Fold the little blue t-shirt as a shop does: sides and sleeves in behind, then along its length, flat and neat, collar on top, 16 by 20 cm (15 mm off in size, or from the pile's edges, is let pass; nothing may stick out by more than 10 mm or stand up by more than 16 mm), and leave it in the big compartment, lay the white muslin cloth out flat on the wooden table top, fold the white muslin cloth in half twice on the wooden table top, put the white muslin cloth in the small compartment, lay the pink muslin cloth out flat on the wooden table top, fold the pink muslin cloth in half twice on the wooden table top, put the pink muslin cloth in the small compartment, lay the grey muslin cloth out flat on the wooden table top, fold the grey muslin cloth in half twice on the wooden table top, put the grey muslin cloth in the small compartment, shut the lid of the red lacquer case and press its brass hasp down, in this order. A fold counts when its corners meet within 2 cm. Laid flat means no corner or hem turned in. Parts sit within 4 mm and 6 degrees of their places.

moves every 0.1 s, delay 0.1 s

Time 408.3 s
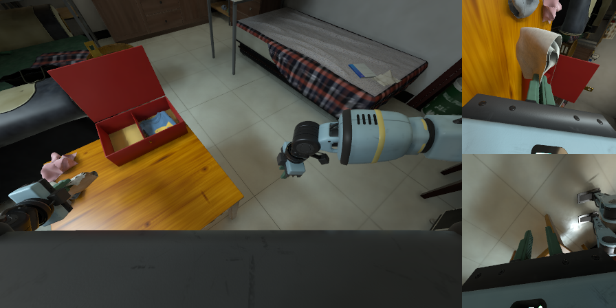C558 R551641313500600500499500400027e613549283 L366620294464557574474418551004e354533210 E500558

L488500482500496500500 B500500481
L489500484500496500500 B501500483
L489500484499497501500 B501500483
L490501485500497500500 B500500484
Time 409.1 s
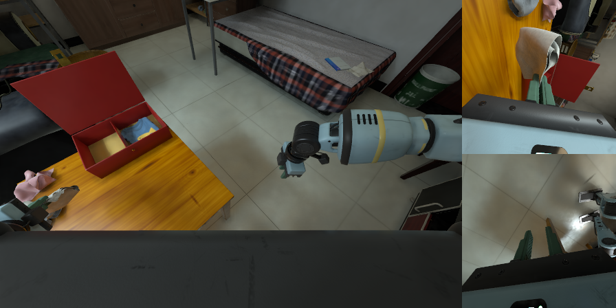C558 R551641313500600500499500400027e613549283 L357620281457557570469418549004e355527203 E500558

L494500488500498500500 B500500489
L494500490500498500500 B500500490
L495500491 B500500490
L496500492500499500500 B500500491
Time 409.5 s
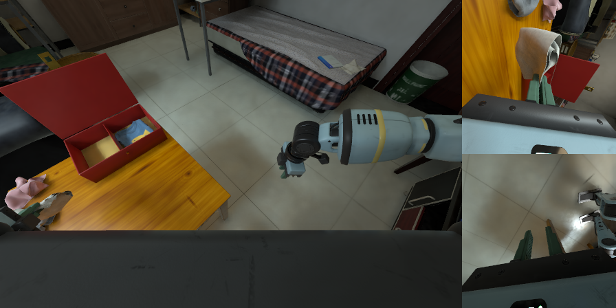C558 R551641313500600500499500400027e613549283 L355620276455557568468418548004e356525201 E500558

L497500493500498500500 B500500493
L497500494 B500500494
L497500495 B500500495
L498500496500499500500 B500500496
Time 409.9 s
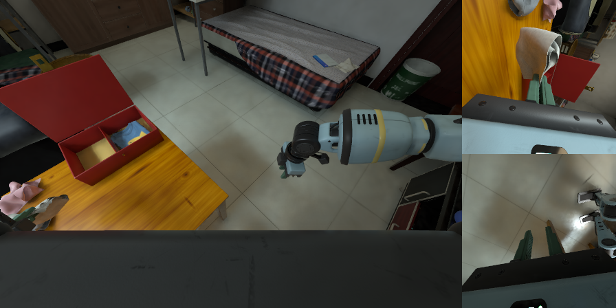C558 R551641313500600500499500400027e613549283 L353620273454557568467418547004e357524200 E500558

L499500497 B500500497
hold
hold
L499500500
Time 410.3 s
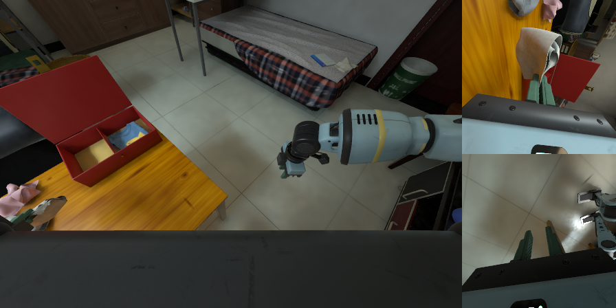C558 R551641313500600500499500400027e613549283 L353620273453557567467418547004e357523200 E500558

hold
L500500500
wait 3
E505498
E525493
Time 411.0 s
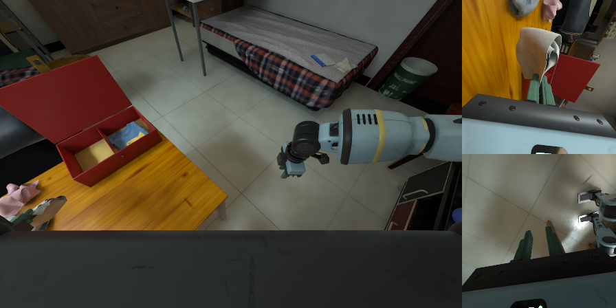C558 R551641312500600500499500400027e613549283 L353620273453557567467418547004e357523200 E500558

E557485
E591477
E616470
E629466
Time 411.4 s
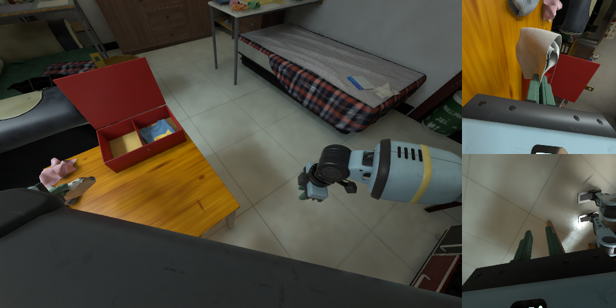C553 R574642291500600500466500406027e623551242 L374621317478557579484418555004e354525247 E519553

E625467
E606472
E573481
hold
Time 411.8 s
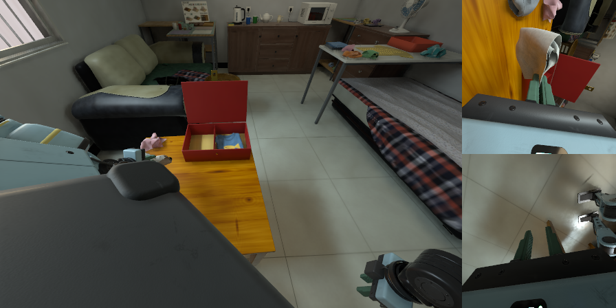C546 R593645247500600500426500432027e614553182 L429624364517557580511418556004e378527312 E547546

hold
hold
hold
hold
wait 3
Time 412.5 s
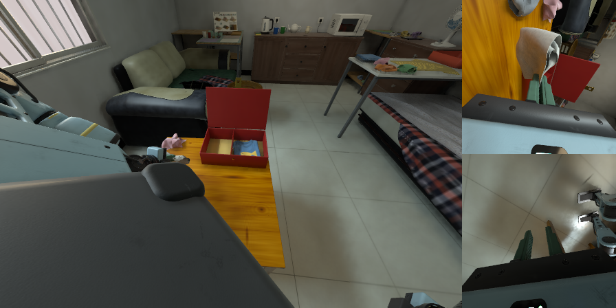C545 R594645242500600500423500437027e611554176 L436624368521557579514418556004e383528318 E550545

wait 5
L504499503
L508498507
L513498511
L518497515500499500500
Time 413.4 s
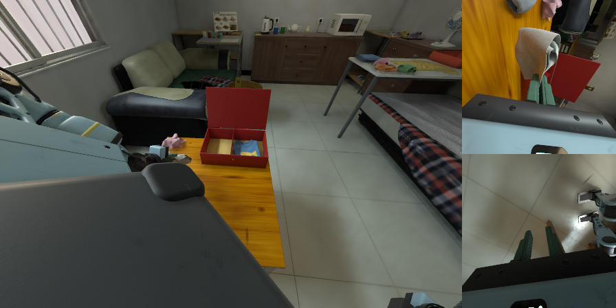C545 R594645242500600500423500437027e611554176 L440623371521557579514418556004e384529320 E550545

L520497518
L520497519
L520497519500499500500
L520498520
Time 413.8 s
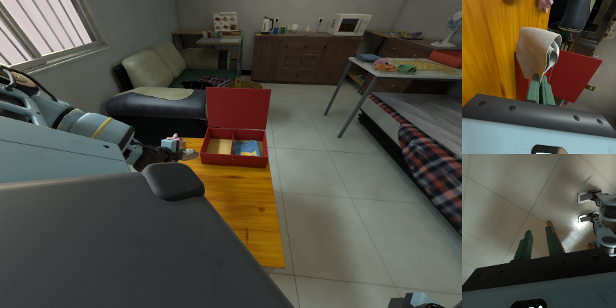C545 R594645242500600500423500437027e611554176 L448622379520558579513418556004e387533324 E550545

L520498520
L519499520
L519499520501499501500
L519499521
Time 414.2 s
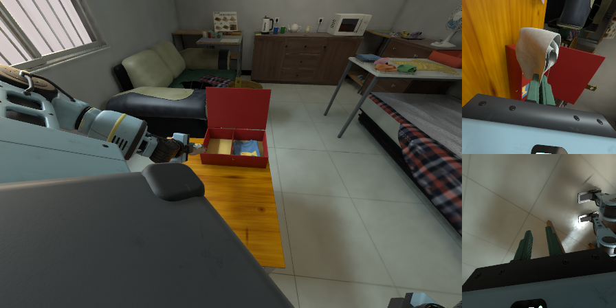C545 R594645242500600500423500437027e611554176 L457622388519557580513418556004e391539329 E550545

L518499521500499500500
L517499521
L516500521
L516500522
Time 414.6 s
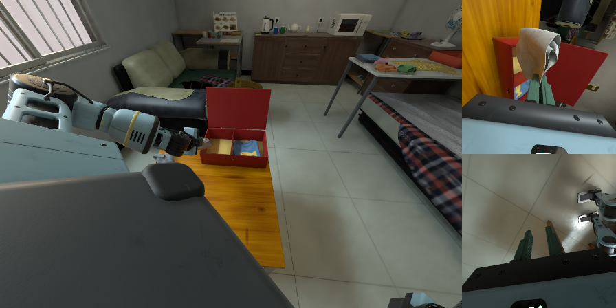C545 R594645242500600500423500437027e611554176 L465622397518558580513418556004e395545333 E550545

L517500523500499500500
L517501523
L517502524499500500500
L516503524499500500500
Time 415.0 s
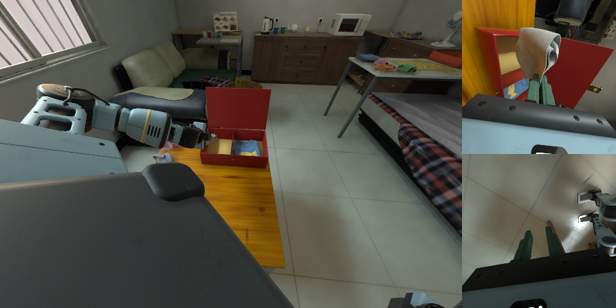C545 R594645242500600500423500437027e611554176 L472622408518558579512419557004e401551337 E550545

L516503524
L515504525
L514504525499499501500
L513505524e519509508
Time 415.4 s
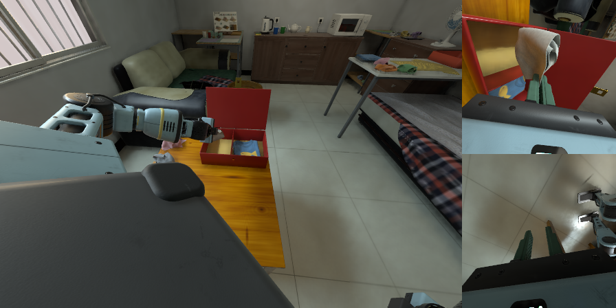C545 R594645242500600500423500437027e611554176 L479624419517559579513420558004e409557341 E550545

L512505523e521507509
L510505523500500500500e519508507
L507507523499500500500
L506509523498499500500
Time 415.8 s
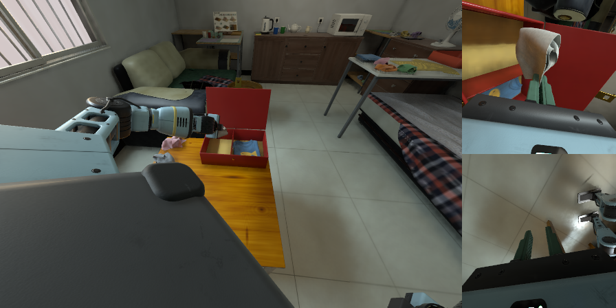C545 R594645242500600500423500437027e611554176 L483627429516560578512420559004e418561344 E550545

L506513523497499500500
L505516522497499501500
L504520521497499501500
L503522519497500501500
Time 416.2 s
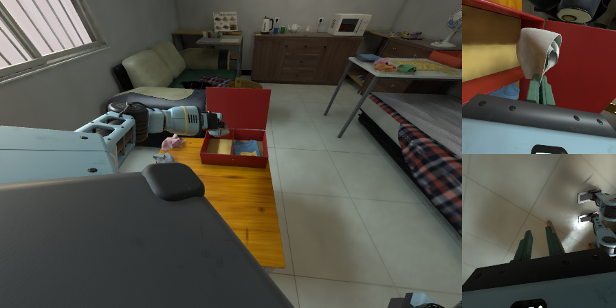C545 R594645242500600500423500437027e611554176 L485634439515564575512423563004e429566346 E550545

L502523515497500501500
L501523512497499501500
L501525509496499501500
L500524507496500501500
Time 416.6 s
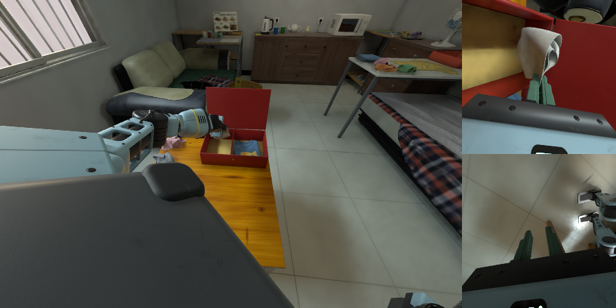C545 R594645242500600500423500437027e611554176 L486644445513568572513427567004e442573346 E550545

L500519505497500500500
L500512503498500500500
L500506501
hold
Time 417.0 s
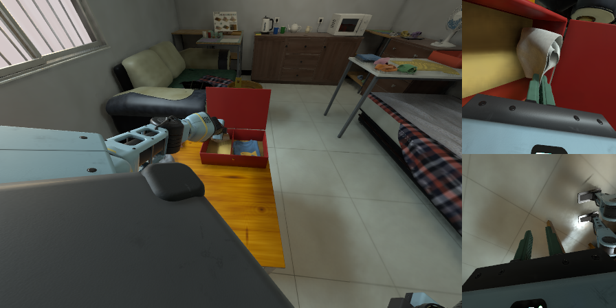C545 R594645242500600500423500437027e611554176 L486650446513571569513429569004e450577345 E550545

hold
hold
hold
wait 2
L500503500
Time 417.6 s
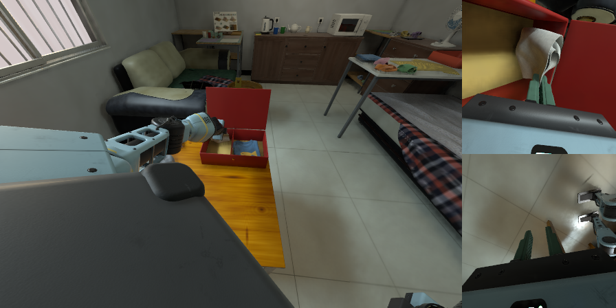C545 R594645242500600500423500437027e611554176 L486650446513571569513429569004e450577345 E550545

L500506499
L501510498
L500513496
L500514493498500501500
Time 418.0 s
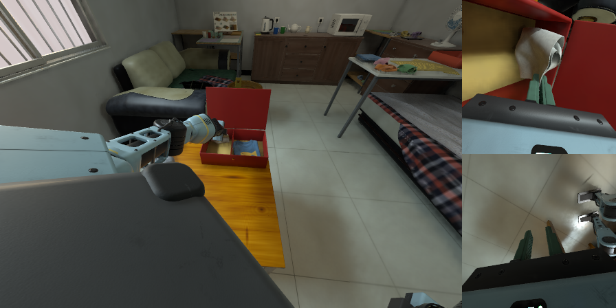C545 R594645242500600500423500437027e611554176 L486653445513571569513429569004e453579344 E550545

L499512492496500501500
L499512489494500501500
L499512487494500501500
L499510487494500501500
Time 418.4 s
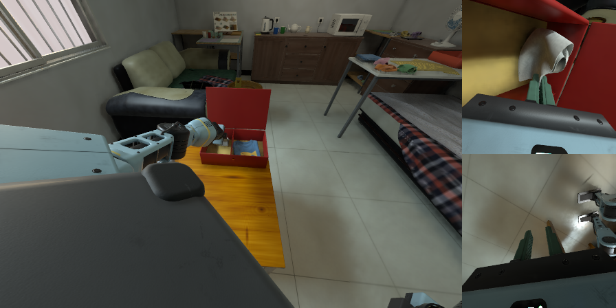C545 R594645242500600500423500437027e611554176 L486659441512575565514434574004e453581343 E550545

L499510487494500501500
L499509487494500501500
L499508487495500501500
L499506490496500501500
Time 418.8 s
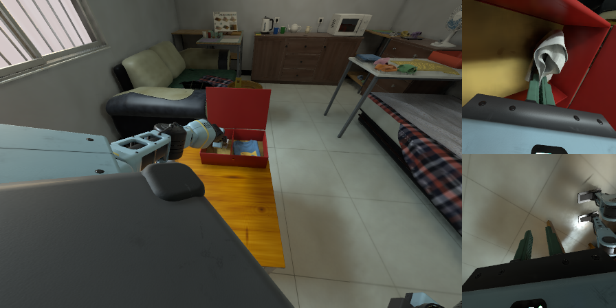C545 R594645242500600500423500437027e611554176 L486663435511581558515441579004e450581343 E550545

L499504493497500501500
L500502497498500500500
hold
hold
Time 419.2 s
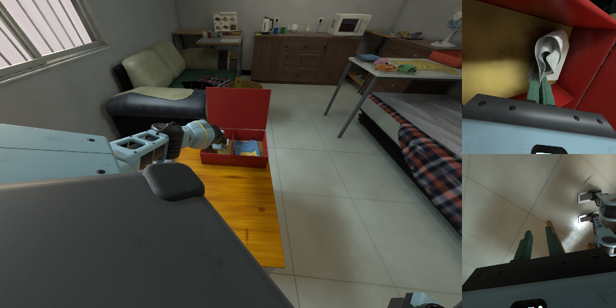C545 R594645242500600500423500437027e611554176 L485665433511583555515444582004e449581343 E550545

hold
hold
hold
hold
L500498498499500500500
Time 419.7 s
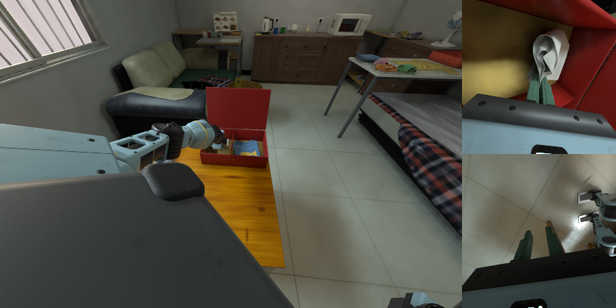C545 R594645242500600500423500437027e611554176 L485665433511583555515444582004e449581343 E550545

L500496496498500501500
L499495494497499501500
L499495491496499501500
L499496489495499501500
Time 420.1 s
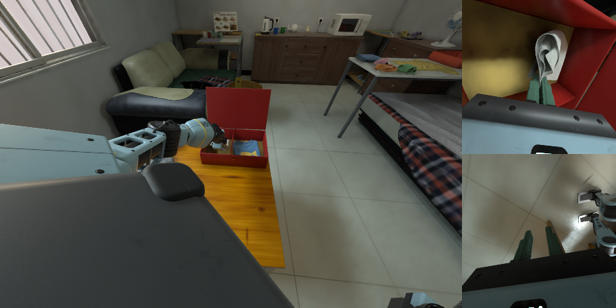C545 R594645242500600500423500437027e611554176 L485663430509585551515448584004e446578344 E550545

L500498488494499501500
L500499488494499501500
L499500488495499501500
L499501491496499500500
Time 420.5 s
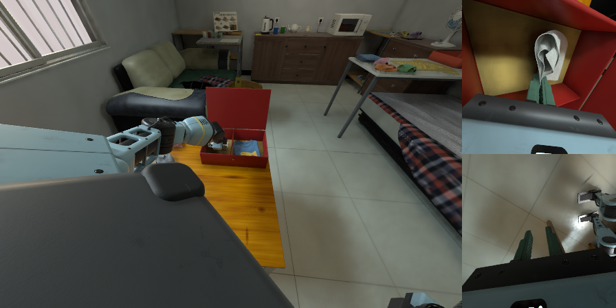C545 R594645242500600500423500437027e611554176 L485662425507589544514455588004e442576345 E550545

L499502494497499500500
L500501497e502497502
L500500499499500500500
hold
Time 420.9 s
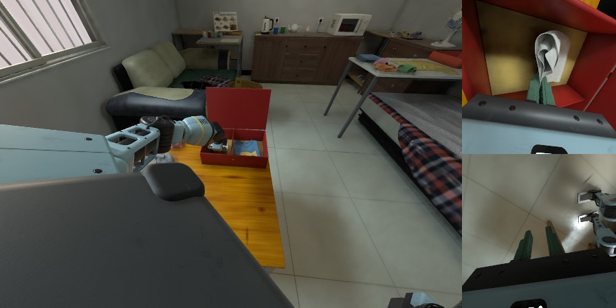C545 R594645242500600500423500437027e611554176 L485663424507591542514458590004e442575345 E550545

hold
hold
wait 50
L500501500500500500505
hold
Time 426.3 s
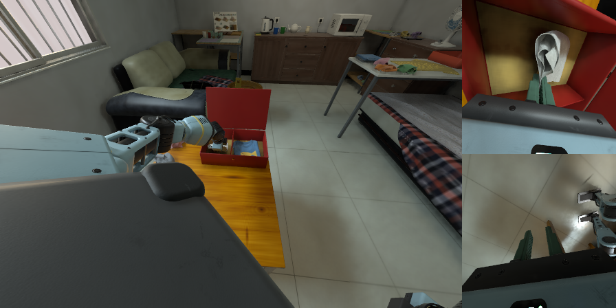C545 R594645242500600500423500437027e611554176 L485663424507591542514458590007e443576345 E550545

L501500499500500500505
L500500499
L499500499500500500505
hold
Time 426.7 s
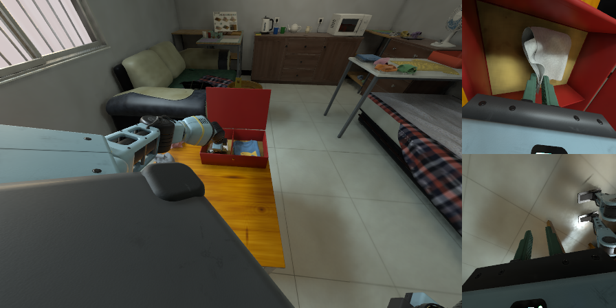C545 R594645242500600500423500437027e611554176 L485663423507591542514458590017e442575345 E550545

L500500499500500500505
L501501498
L500500498500500500503
L500499497
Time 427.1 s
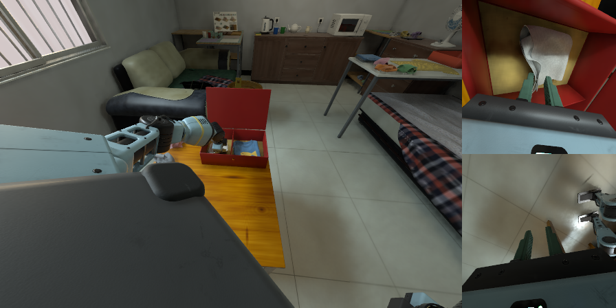C545 R594645242500600500423500437027e611554176 L485663423507591542514458590025e441575345 E550545

L499498497
L499497495
L499495495500500500505
L499494494
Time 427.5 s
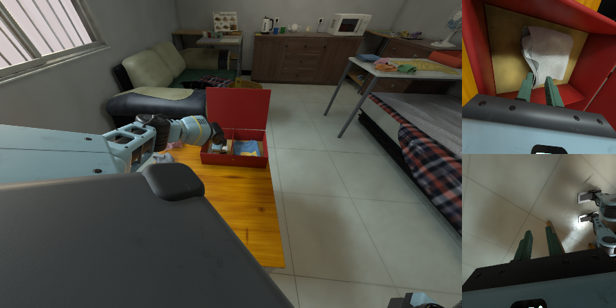C545 R594645242500600500423500437027e611554176 L484662421507591542514458590030e438574346 E550545

L499492495
L499491495
L500489496
L500487497
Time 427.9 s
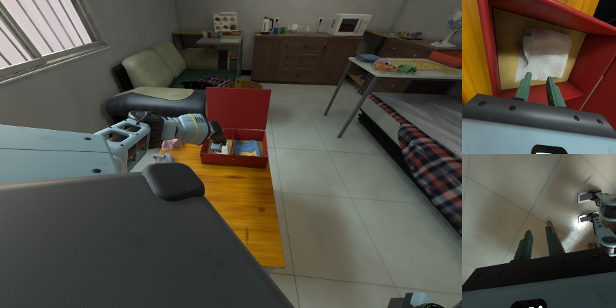C545 R594645242500600500423500437027e611554176 L484658419507591542514458590030e434571346 E550545

L500484497
L499481498
L499480498
L500484498
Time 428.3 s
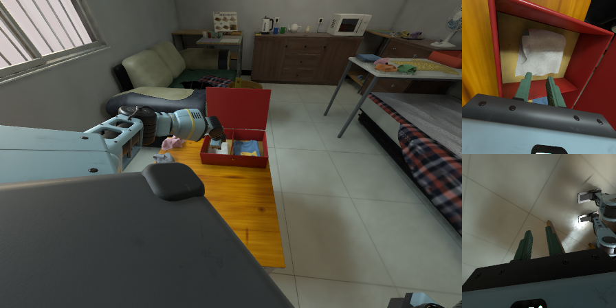C545 R594645242500600500423500437027e611554176 L484650417507591542514458590030e430567346 E550545

L500489499
L500494500
hold
hold
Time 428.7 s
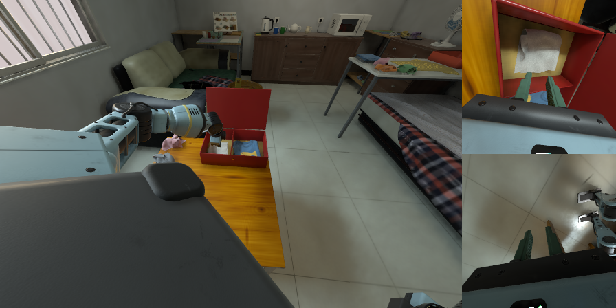C545 R594645242500600500423500437027e611554176 L484647417507591542514458590030e428565346 E550545

L500500500
R500501500 L500499500
R500502500e500508497
R500504500e500513494
R500506499e500514494
R500508500e500516496 Le498501501
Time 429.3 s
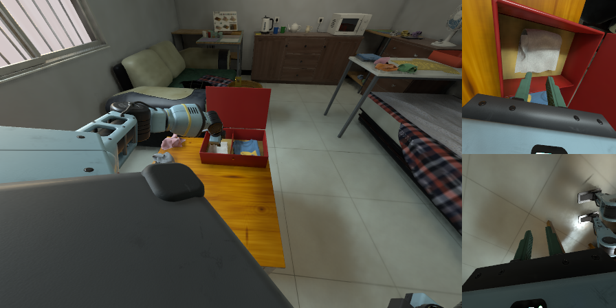C545 R594645242500600500423500437027e611557174 L483645417507591542514458590030e427564346 E550545

R500510500e500518496 Le498502501
R500511500e500519497 Le497505501
R500512500e500520497 L500499500e496507501
R499514500e500522497 Le495507501
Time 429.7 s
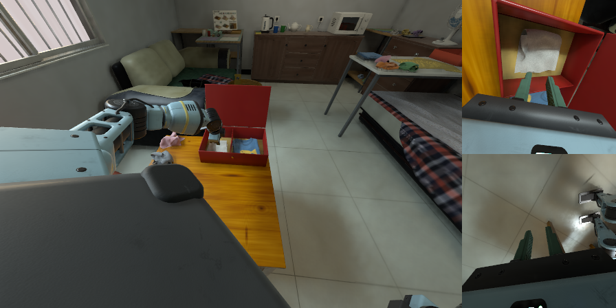C545 R593646241500600500423500437027e610560172 L483640416507591542514458590030e425562346 E550545

R500515500e500523497 Le495508501
R500517499e500524497 Le495510501
R500518500e501525497 Le495510501
R500519500e501526498 Le495511501
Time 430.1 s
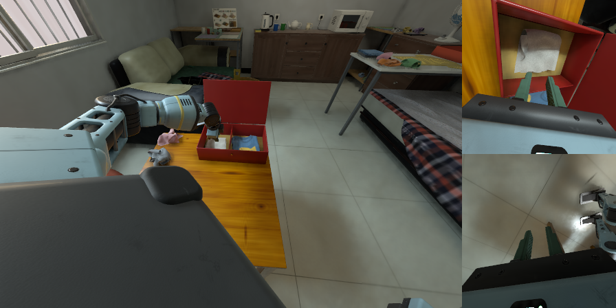C545 R591646240500600500423500437027e608564169 L481633415507591542514458590030e421558345 E550545

R500520500e501527498 L500499500e495512501
R500521500e501528498 Le495512501
R501521500e501529498 Le495513501
R500522500e501529498 Le495514501
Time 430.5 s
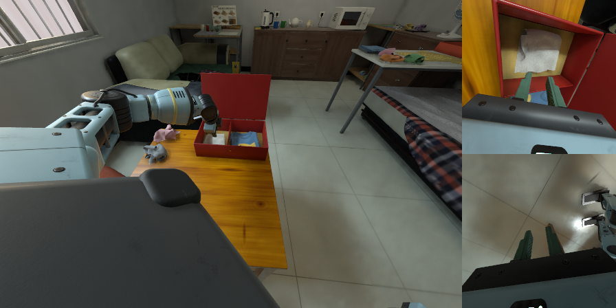C545 R589645238500600500423500437027e607567166 L479623413507591542514458590030e416554344 E550545

R500523500e501530498 Le496514501
R501523500e501530499 Le496515501
R500523500e501530499 Le496516501
R500523500e501530499 Le497515501
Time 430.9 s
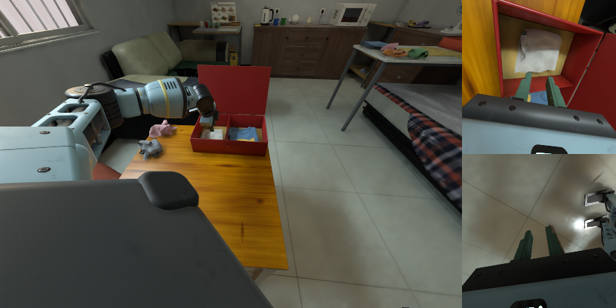C545 R587646236500600500423500437027e604570163 L476613411507591542514458590030e412551342 E550545

R500522500e501530499 Le497515501
R500522500e501529499 Le497516501
R500521500e502528499 Le498516501
R500520500e502529499 Le498517501
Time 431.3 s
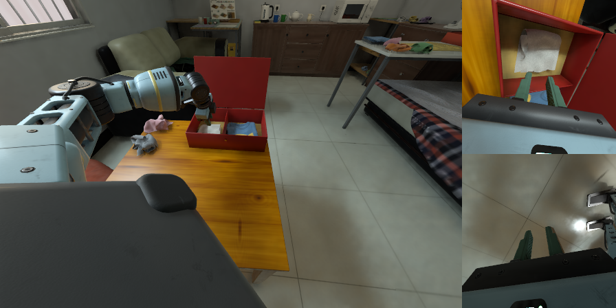C545 R584645233500600500422500437027e602572160 L474602409507591541514458590030e408547340 E550545

R500520500e502529499 Le499518501
R500519500e502528499 Le499518502
R500518500e503527500 Le500518502
R500517500e503527500 Le500519502
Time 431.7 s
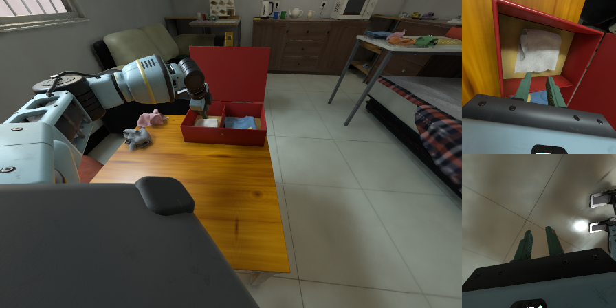C545 R581642231500600500422500437027e600573157 L471591406507591541514458590030e404544338 E550545

R501516500e503527500 L500501500e501519502
R500514500500499500500e502524500 L500501500e501516502
R500513500e501520500 Le501513502
R500512500e499517500 Le501510501
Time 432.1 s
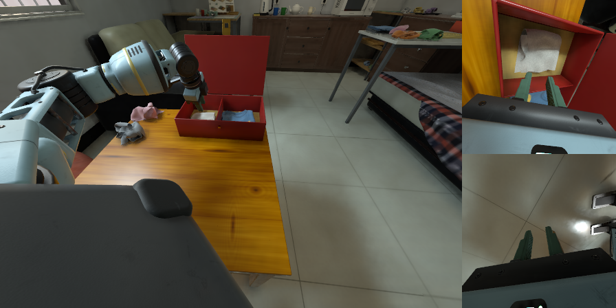C545 R578639229500600500423500436027e599574155 L468582404507591541514458590030e402542337 E550545

R500510500e499516500 L500501501501500501500e501508501
R500509500e499514500 Le501507501
R500507500e499512500 L501501500500500500500
R500505500e498510499
